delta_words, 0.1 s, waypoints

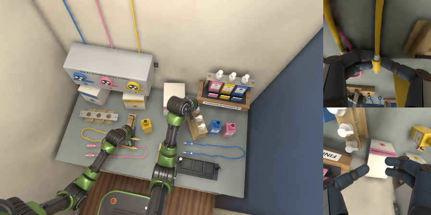R 118 1092 438, -7 97 23, -95 0 -30, 28, tips 0 -23 129, 12 22 131, -12 22 131. L -182 1371 345, 27 96 -9, 22 3 98, 9, tips 0 13 126, 12 -11 128, -12 -14 130. Base. Camera 2173, 0 93 38, 100 1 0

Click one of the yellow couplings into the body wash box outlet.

R up 1 tipaway 0 open 1t500500500i500500500m500500500 L up 35 tipaway 0 close 9t500486492i500513493m500515492 B500500500
